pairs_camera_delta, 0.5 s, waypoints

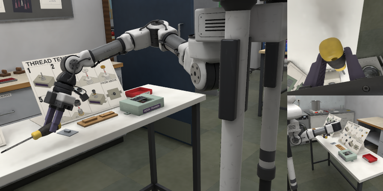R -314 107 923, -29 95 -11, 74 15 -66, 32. Camera 1259, -7 -96 -28

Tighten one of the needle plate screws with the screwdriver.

position x=-11 y=-106 z=+81 rotation rx=+14.3 ry=-25.5 rz=-16.1 grip=-31
